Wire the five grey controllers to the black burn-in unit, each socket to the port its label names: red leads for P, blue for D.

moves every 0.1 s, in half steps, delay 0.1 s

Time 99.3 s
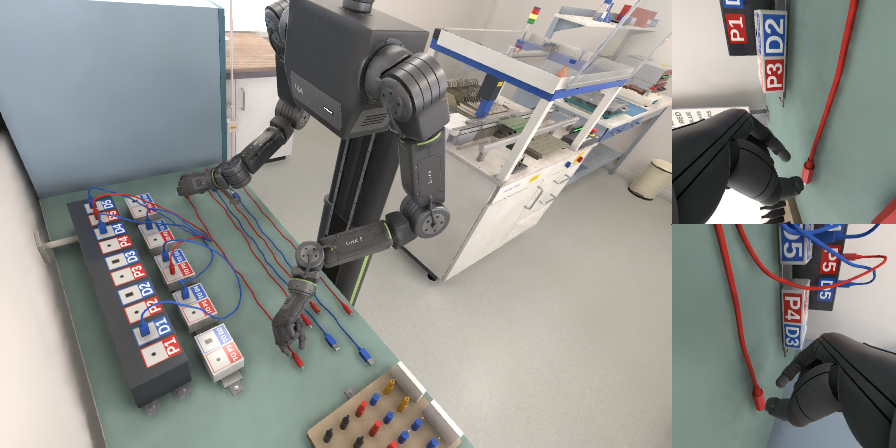C540 R414679474451566556421493439006t513526604i513553605m505536562r492534555l483533550e486620525 L509679351542566438579507561010t512477604i513444605m505463562r492466555l482467550e575620414

R500524500 L501522502
R500516500 L501516502
R501510502 L501510502
hold
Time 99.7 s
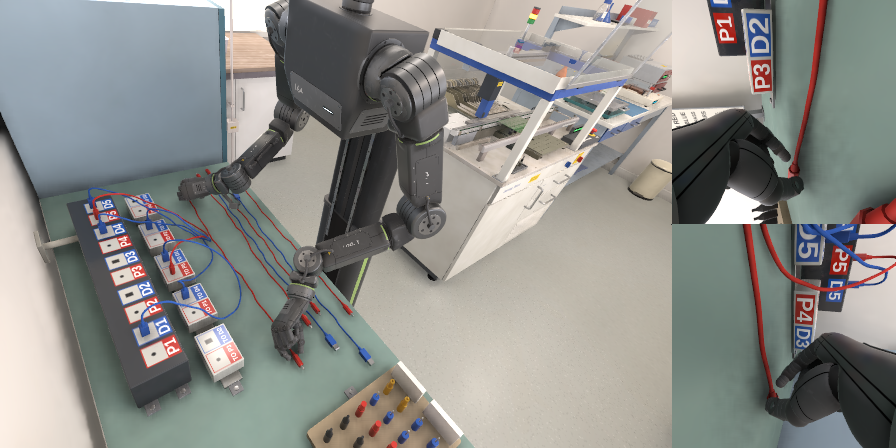C540 R414683474451566556421493439006t513526604i513553605m505536562r492534555l483533550e486621523 L509683351542566438579507561010t512477604i513444605m505463562r492466555l482467550e573621414

Lt501500500
hold
Rt501502500i500499500 Lt502498500i500502500
Rt501504500i500497500 Lt502496500i501504500
Li501504500
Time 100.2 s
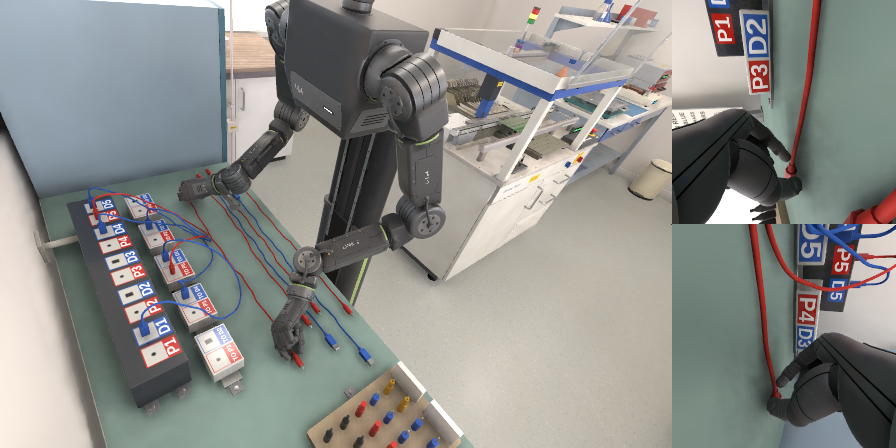C540 R414683474451567556421493439004t511528604i513552605m505536562r492534555l483533550e486621523 L509683351542566438579507561008t511475604i513446605m505463562r492466555l482467550e573621414

Rt501504500i500496500 Lt502495500i501504500
Rt501504500i500496500 Lt502496500i500504500
Rt501504500 Lt502496500i500504500
Rt501503499i500498499 Lt502495500i500505500
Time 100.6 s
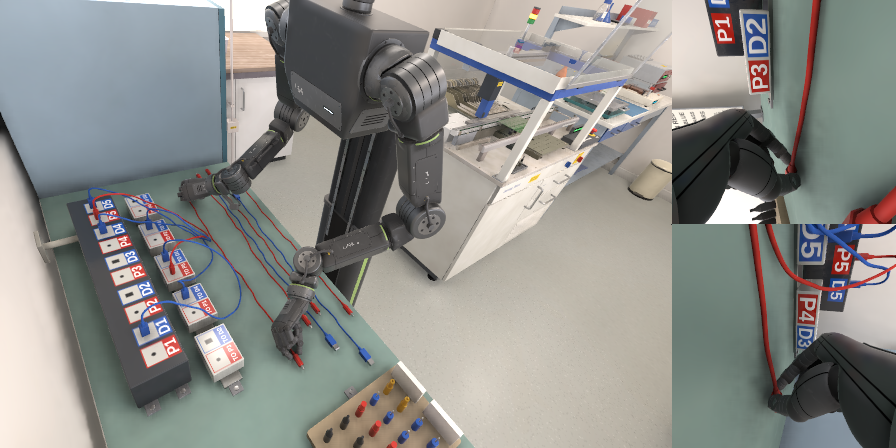C540 R414683474451567556421493439000t511530605i513549606m505536562r492534555l483533550e486621523 L509683351542566438579507561003t511472604i513450605m505463562r492466555l482467550e573621414

Rt502507497i501494497m500500498r500500499l500500499 Lt502499500i500501500
Rt502510496i502491496m500500497r500500497l500500498 Lt502494498i501505498m500500499l500500499
Rt502506498i501495498 Lt503490496i502510496m500500497r500500498l500500498
Rt501504499i500497499m500500497l500500498 Lt503488496i502511496l501500498
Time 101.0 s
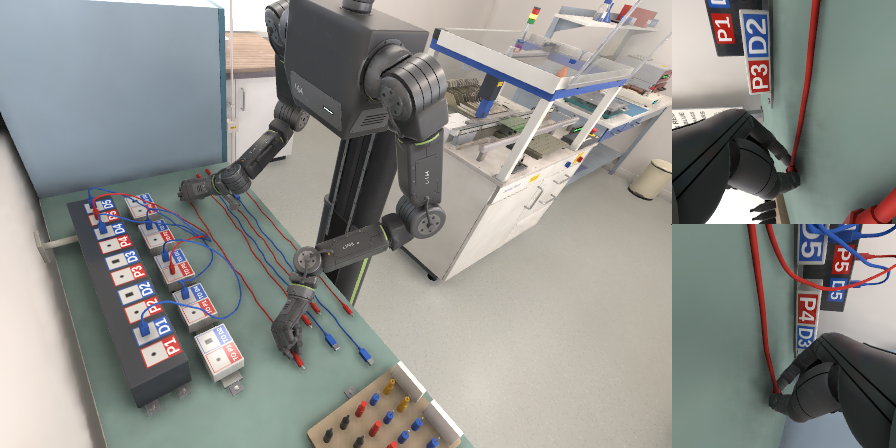C540 R414683474451567556421493439000t512532604i514548605m505537560r492534553l482533548e486621523 L509683351542566438579507561000t512469604i514452605m505463561r492466555l482467549e573621414

Rr500500498l500500498 Lt502490497m500500497r500500498l501500498
Rm500500497 Li501511496m500500497r500500498l501499498
Rr500501498l500500498 Lr500500498
Lt501492498i501509497m500500497r500500498l500500498
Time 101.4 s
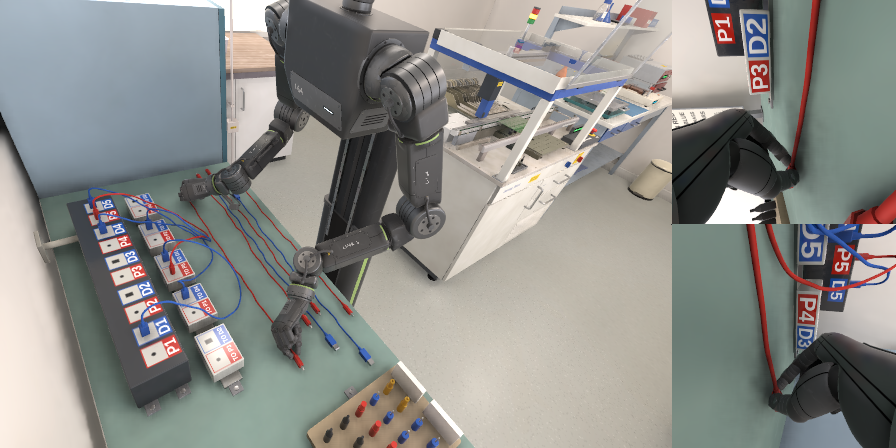C540 R414683474451567556421493439000t512531604i513548605m505537557r492534551l482533547e486621523 L509683351542566438579507561000t512469604i513453605m505463558r492466552l483467547e573621414

Lt501493498i501507497r500500498l500500498
Lt502492498i502509497m500500498r500500498
R500498500 Lt501495498i501506498m500500498r500500498l500500498
R500486500499500498500 L499494498501500502500t502496499i501505499r500499498l500499499
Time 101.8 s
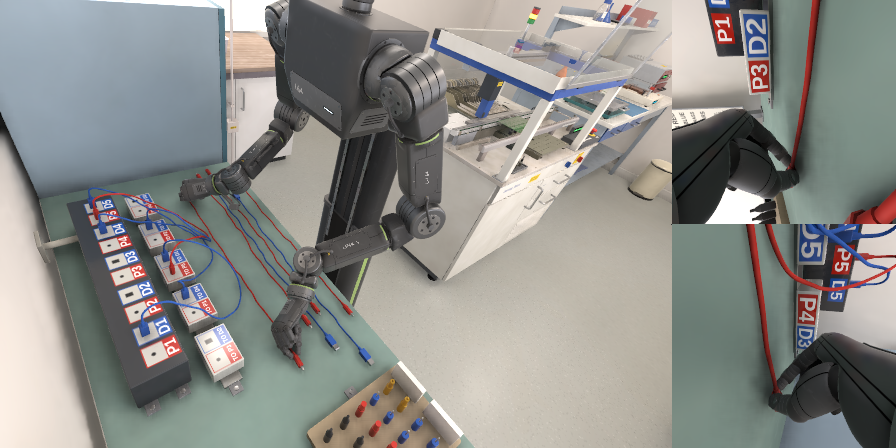C540 R414683474451567556421493439000t512531604i513548605m505537557r492535550l482533545e486621523 L509683351542566438579507561000t512469604i514453605m505463555r492466550l482467545e573621414

R503472501498500497500 L497486499504500502500t501495498i501506498
R507458503496498493500 L493472500509502506500t501496499i501504499m500500501r500499500
R512448507494498487500 L485458503512504511500l500500501
R517448510491498482500 L476448504518504517500r500500501
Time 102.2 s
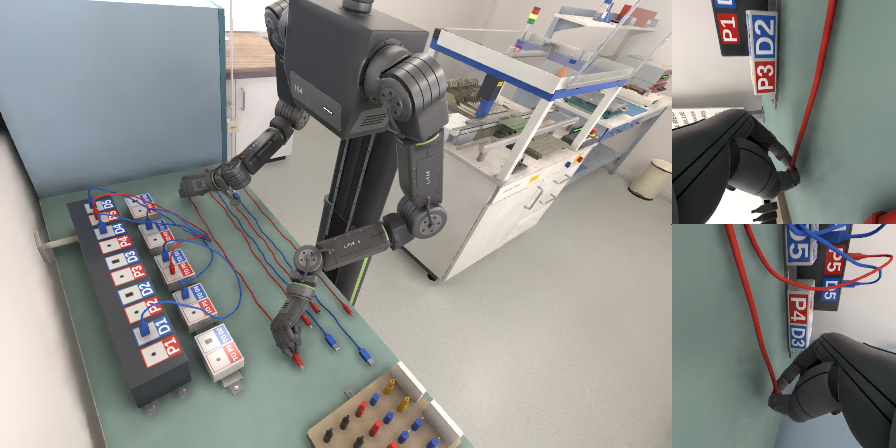C540 R414679474452569555421494439000t512531604i513548605m505537557r492535550l482533545e486620525 L508681351541569440579507561000t512470604i514453605m505463555r492465549l482466544e574621413

R521450513487498477500i501496499l500501500 L466442503522506522500i500504498m500500501
R525454512485500471500t501506498i501495498m500500499r499500499l500501499 L455434504527508525500e519490471
R528456510482498466500t501507498i501493498m500501498 L446428505530510530500
R532458508478498464500t501508497i501492497r500501498l500501498 L437422506536512531500
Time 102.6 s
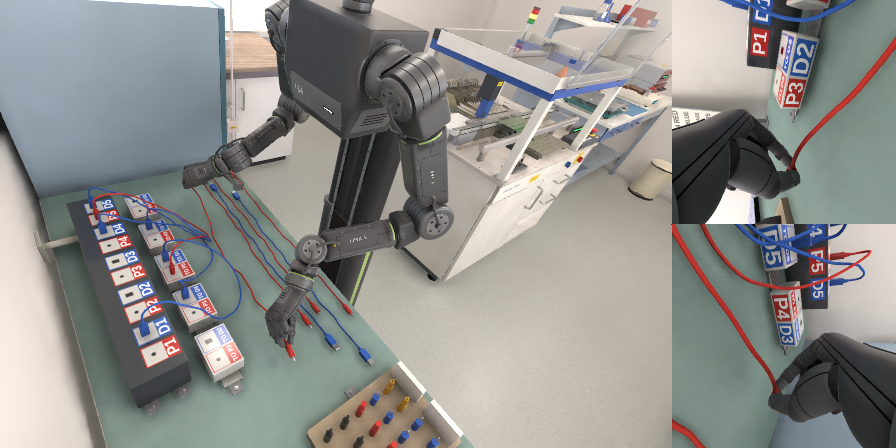C540 R418672476461578550421500439000t512531604i514548605m505537556r492535550l482534545e488617531 L503672352530579447580509560000t512470604i514452605m505463556r492465549l482466545e577620412

R534456501474498462500t501509497i501491497m500500498 L430418506537512530500
R533456495472498461500t501506498i501495498m500500498 L423414508539512529500t500496499
R531454489469498461500t501504499i501496499m500500499 L418414507541512528500t500494498i501505498
R527454479469498461500t501506499i501495499m500500501l500500501e469478536 L415418506542514527500t501493498i501506498m500500499
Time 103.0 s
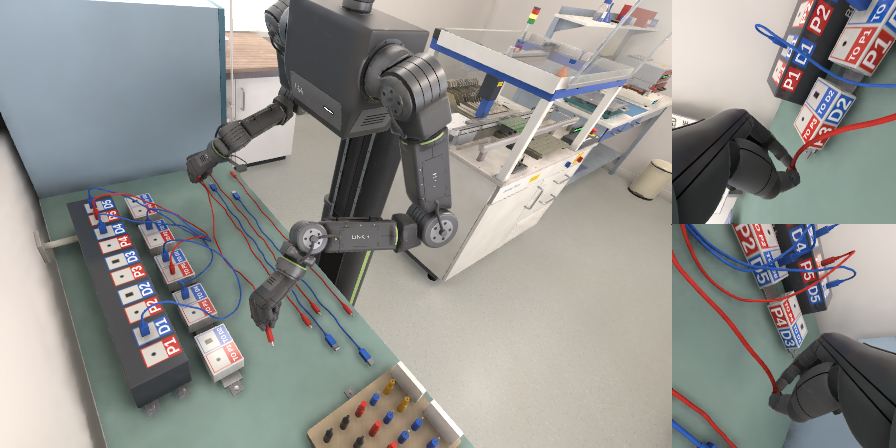C540 R424665475480591536423508437000t512531604i514548605m505538553r492536548l482535543e486612540 L490658354512593466582511557000t511470604i514453605m505463556r492465550l482466545e576619402

R525452473467498462500t501507498i501494498m500500501 L412422506541514525500t501492498i501507498r500499499l500500499
R520452465467496462500t501508497i501492497m500500499l501500500 L412426506541514525500t501491497i501509497m500500498r500499498l500499498
R515452458467496462500t501509497i501491497r499500499l500500499 L411428504540514524500t501490497i501510497
R511452449467496462500t501510496i501490496 L410434503542514523500t502490496i502510496m500499498
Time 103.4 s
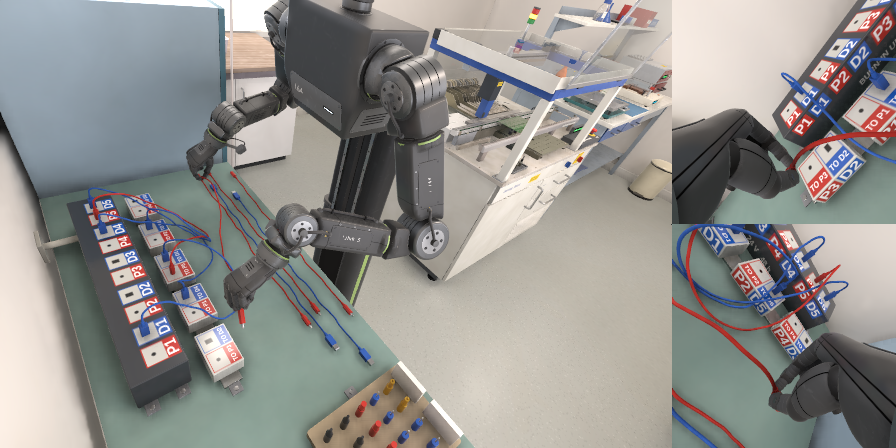C540 R428658471497598521426512434000t512532604i514548605m505537554r492536548l482535544e482610543 L477648355499599484584510553000t511469604i514453605m506463554r492464548l482465544e570620394

R504452442465496463500t502510496 L410440503542512523500t502489496i502511496
R498454432464498461500t502511496e439512481 L409446501543512521500
R489456423463496462500e422506480 L408452499542512520500e425490442
R481462414463496462500e417512466 L408462496542512520500e429482434
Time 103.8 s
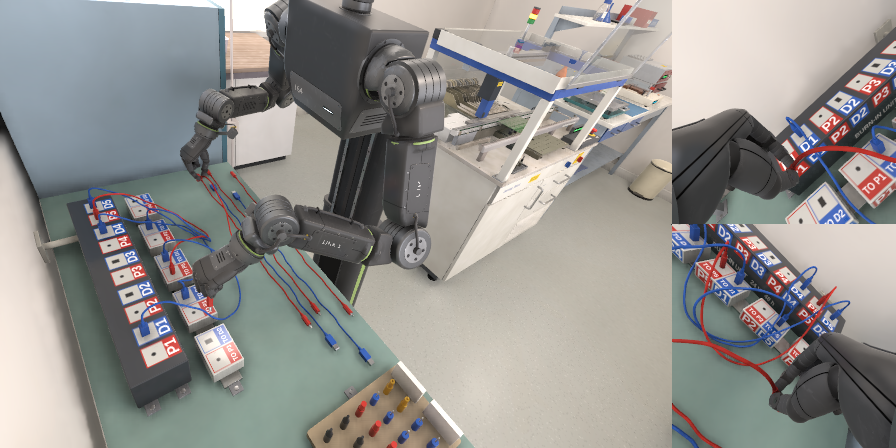C540 R429651461517599503430514431000t512532604i514547605m505537553r491536547l481535543e474610542 L462639356487599507586508550000t511469604i514453605m505462553r492464548l482465543e558621386

R474470407464496464500e422518451 L407470495541512518500
R464480396464496464500e432530430 L408484492543512517500
R457490389464498464500 L408496489544510516500
R447506386462496465500 L411514490545510513500
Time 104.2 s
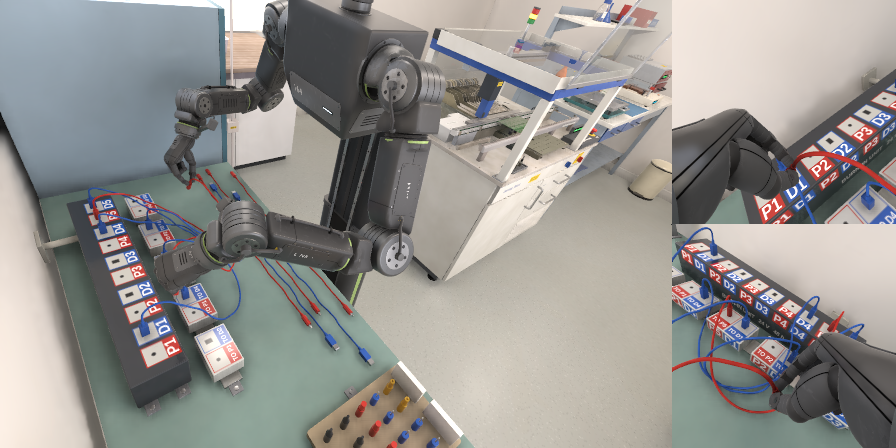C540 R424647443538591484435514426000t512532604i514547605m505537553r491536547l481535543e460614532 L445635355479592533589505545000t511469604i514453605m505462553r492464548l482465543e543618376

R444520384463496467500 L417530488547508509500
R442538392465496473500 L426546487547508505500
R444554403470498477500 L436558487543506500500
R453564423476498482500 L453564491533504499500
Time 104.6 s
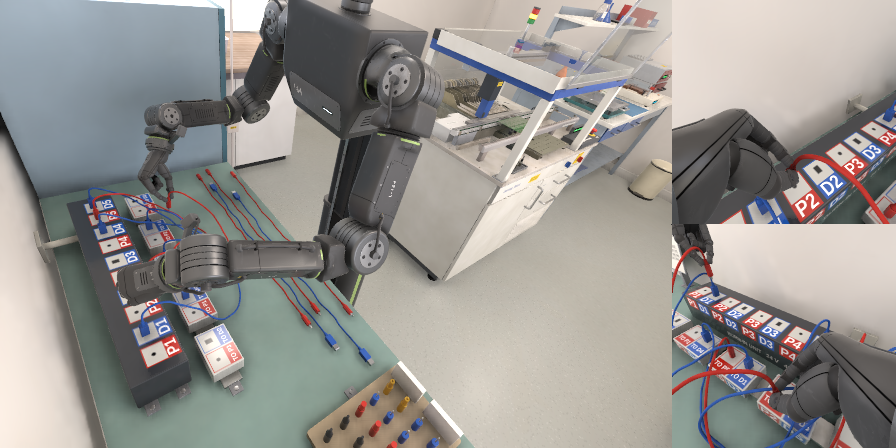C540 R417650427552580471439512422000t512532604i514547605m505537553r491536547l481535543e454618520 L434639354478582553591498541000t511469604i514453605m505462553r492464548l482465543e532616374

R464568442482500488500 L469564494523502499500
R478562464 L483556497514502500500
R489554481 L493546500
R496536491 L497530499
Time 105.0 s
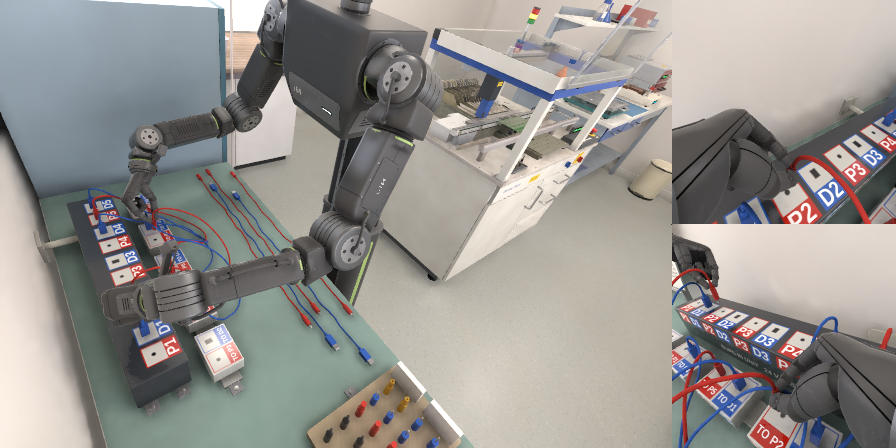C540 R411661418558573464440509421000t512532604i514547605m505537553r491536547l481535543e450620507 L428649353479573565592492538000t511469604i514453605m505462553r492464548l482465543e522613373

R499518496498500501500
Rt502509497i501492497 Lt503493498i501507498r499499499
R503502501t502505499i501495499 Lt502496499i500504499m500501501r499500500
Rt502504499i501497499m500500501r500500501l501500501 Lm500501502r500501501l501501501
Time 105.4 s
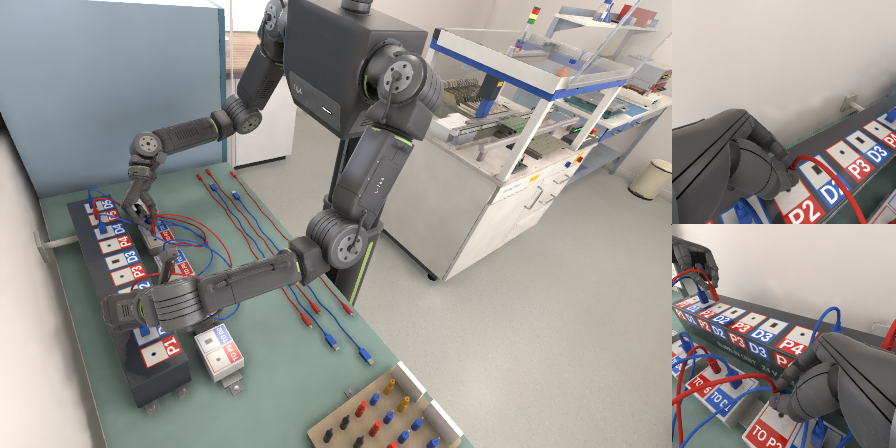C540 R411663417558573463440508420000t512531604i514548605m505537553r491536547l481535543e450620506 L428651353479573565592492538000t511469604i514453605m506462553r491464547l482465543e521613374

Rm500500502r500500502l501499501 Lr500501502
Ri500496499 Lt502495499m500500502l501501502
Rm500500502l500499501
hold
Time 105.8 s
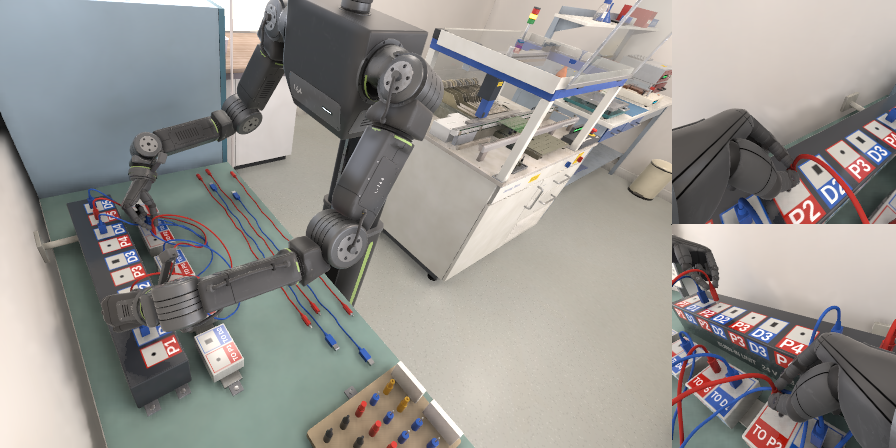C540 R411663417558573463440508420000t512531604i513548605m505537555r491535549l482534544e450621506 L428652353479573565592492538000t511470604i513453605m506463555r491465549l482466545e521613374

L504498502
hold
hold
hold
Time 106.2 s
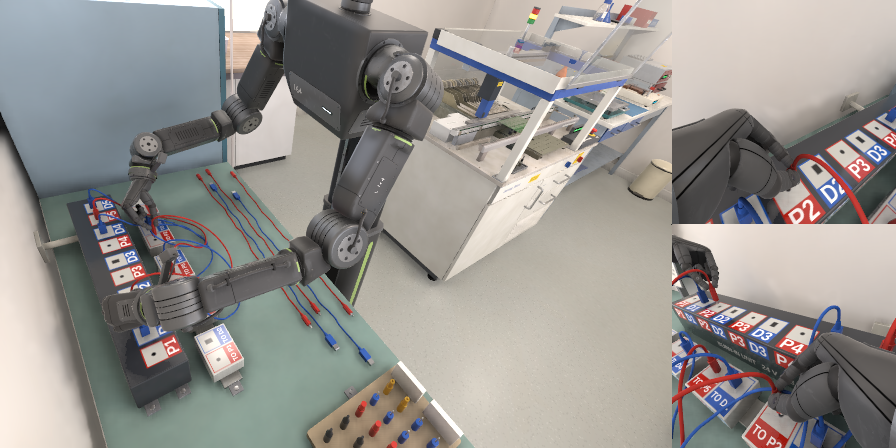C540 R411663417558573463440508420000t512531604i513548605m505537556r491536549l482534545e450621506 L428651353479573565592492538000t512470604i513453605m506463556r491465549l482466545e521613374

hold
R499500503492500496500 L500498500507500503500
R498502504484500491500 L500500500513500505500
R498504504484500491500 L500500500513500505500
R498502504488500493500
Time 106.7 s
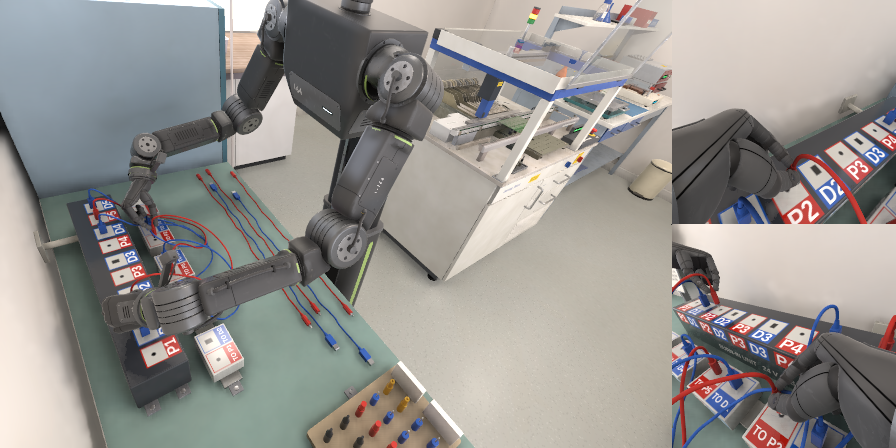C540 R411663417560570460440506420000t512531604i513548605m505537556r491536549l482534545e450621505 L428652353478570568592492538000t512470604i513453605m506463556r491465549l482466545e521613374

R499504503 L502502499
R502506503 L503504501
R502508503 L503508501
R503508501 L503510501
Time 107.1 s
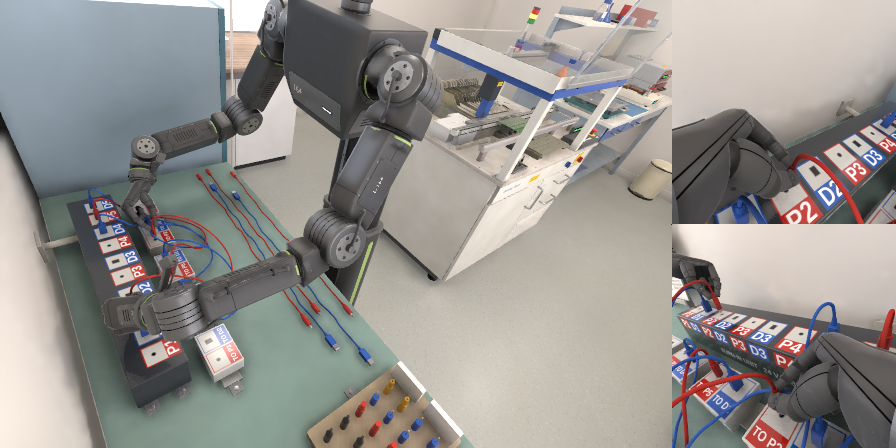C540 R410664418561567458440504420000t512531604i513548605m505537556r491536549l482534545e451621505 L428652353477568569592492538000t512470604i513453605m506463556r491465549l482466545e520613374

R501510502 L503510501
R503512501 L503510501
hold
Rt501507498i501494498
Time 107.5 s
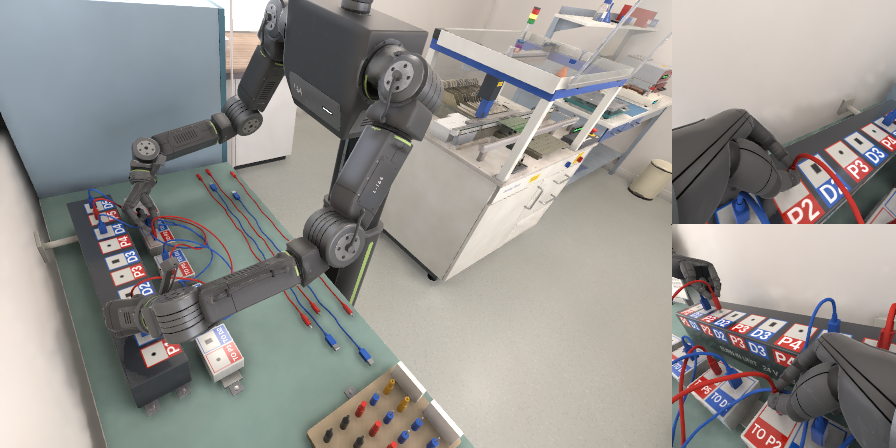C540 R410665418561567458440504420000t513531604i513548605m505537556r491536549l482534545e451621504 L428654353477568569592492538000t512470604i513453605m506463556r491465549l482466545e519613374

Rt500508498i501493498 L501504502t500494498i501506498
R501504502t500509497i501492497m500500499r500500499l501501499 Lt500492497i501507497
Rt500510497i501491497m500500498 Lt500491497i501508497m500500499r500500499l500499499
Rt501512496i502490496r500501498 Lt500490497i501508497m500500498r500499498
Ri502490496m500500498l500501499 Lt500489496i501509496l500499498
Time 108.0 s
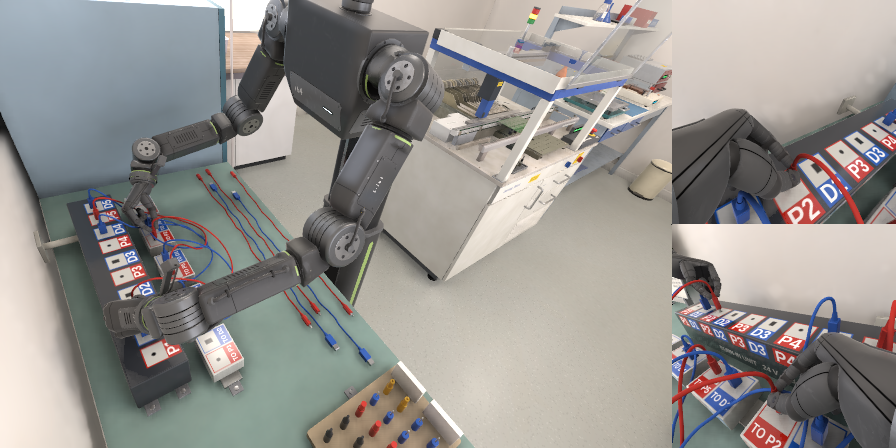C540 R410666418561567458440504420000t513531604i514547605m506538555r491536549l482535544e451621504 L428654353477568569592492538000t512470604i514454605m506463556r491465549l482466545e519612374

Rt501514495i502488495 Lt500487495i502511495m500500498
Rt501515495i502487495 Lt501486495i502512495
Lt501486495i502513495r500500499e501496494
R501506502 L499506503
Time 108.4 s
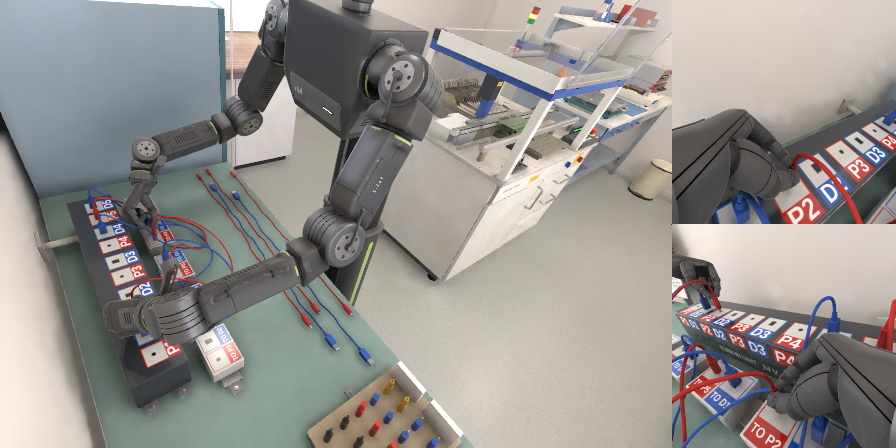C540 R410666418561567458440504420000t514531604i514547605m506538553r491536547l482535543e451621504 L428654353477568569592492538000t512469604i514454605m506463553r491464548l482465543e519612374

R501510502t501515494 L501510502e503494491
R503512501i502486494 L502514503e502496492
R503516501 L502516503
R503516501 L502516503502500499500
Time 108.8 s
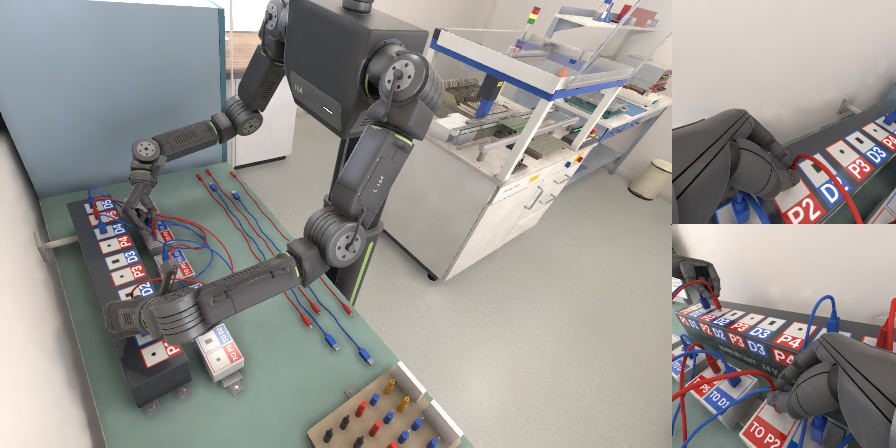C540 R410666418561567458440504420000t514532604i515547605m506538553r491536547l482535543e450621503 L428654353477568569592493538000t512469604i514454605m506463553r492464547l482465543e520612372

R503518501 L501518502
R503520501 L501522502
R503522501 L501524502
R504520499502500499500
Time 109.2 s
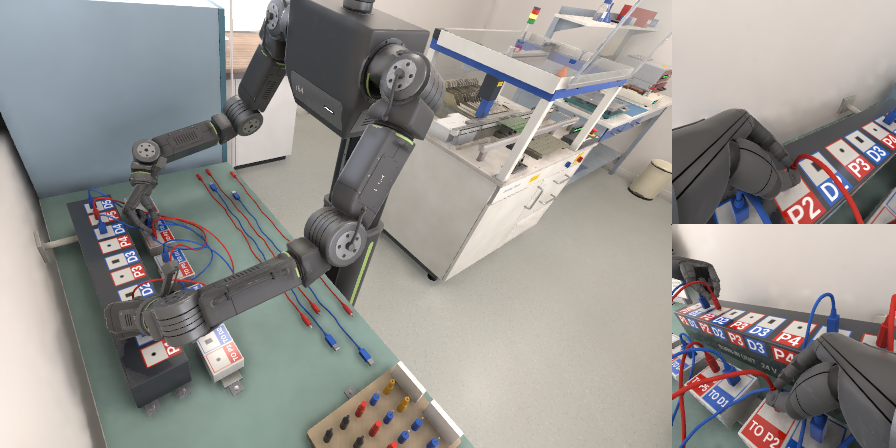C540 R410667418561567457440503420000t516532604i515546605m506538553r491536547l482535543e450621503 L428655353477568570592493538000t513470604i514455605m506463553r492464547l482465543e519611372

R504518499 Lt502485495
hold
hold
hold
hold
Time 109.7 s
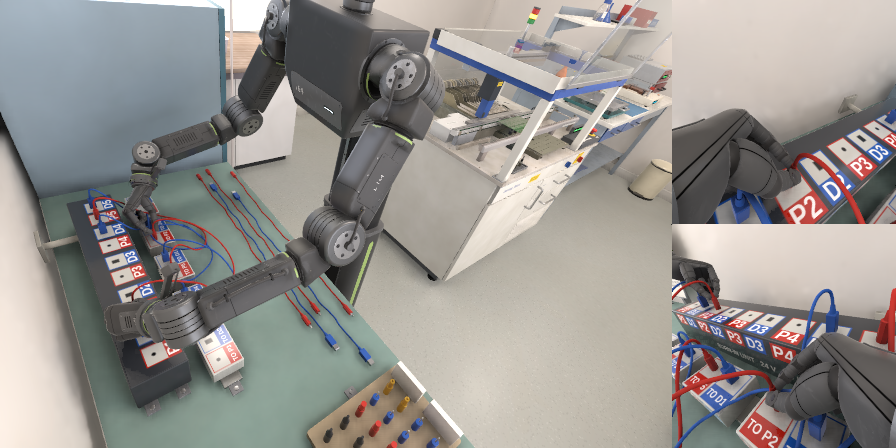C540 R410668418561566457440504420000t516531604i515546605m506538553r491536547l482535543e450621502 L428656353477568570592493538000t513470604i514455605m506463553r492464547l482465543e518611372

R503506501t499514495i501489495m500500501 L502508503t501487495i502511495r500500501
R500500500t498505498i500496498m500499504r500500501l501498502 L501500502t500494498i501504499m500500502r500502502l501502502
R500498500t497496499i498505500m500501506r500499504l501498505 Lt499502500i499495501m500501506r500501504l500501504
Rt497492500i498508501m500499508r500498505l501498506 L503498501t500504500i499493501m500501508r500502507l500501504
Rt497492500i498510501 L503498501t499504500i498492500r500501506l500501503
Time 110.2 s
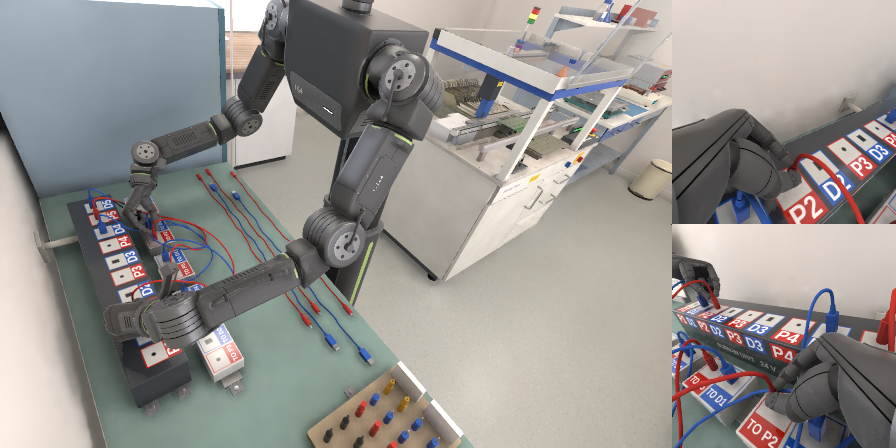C540 R410668418561567458440504420002t515529604i515548604m506537558r491536550l482533546e450621503 L428656353477568570592492538001t513471604i514452605m506463557r492465550l482466546e519611372

R501494502t498494500i498507500r500500502l500500503 L503496501t499504500i499495500m500500504l500500501
R502492503502500503500t499498500i498502500r500500502 L503492501496498501500i500498500l500500501
R501488504504502507500i499499500l500500501 L504490499491498497500t500501500l500500501
R499484503511502512500t500501500 L503486498484498494500t500499500i500501500
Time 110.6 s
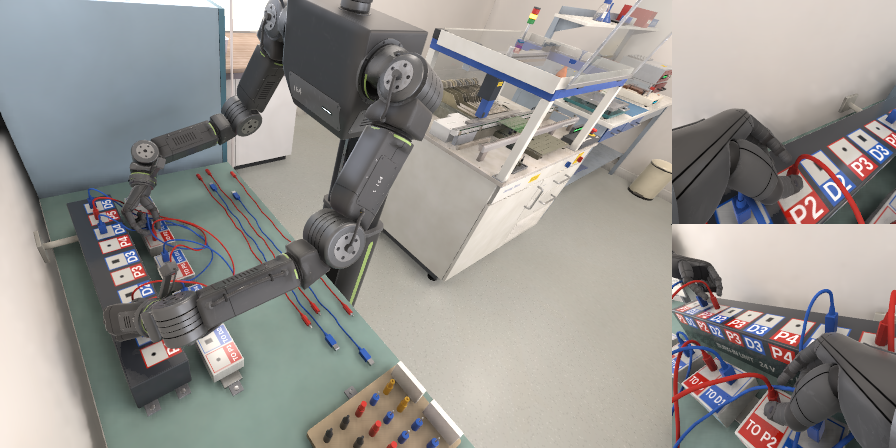C540 R410668418561567458440505420012t512522604i512556605m506536562r491535554l482533550e450621503 L428656353477568569592492538008t512475604i513446605m506464562r492467555l482467548e520612372

R498478504514504517500r500500501 L505482497479498490500l500500501
R497470507520504523500 L506476494472496487500l501500501
R496460512525504529500r500499501 L509468492467496486500
R495446518525504534500 L513458487459496486500l500500501
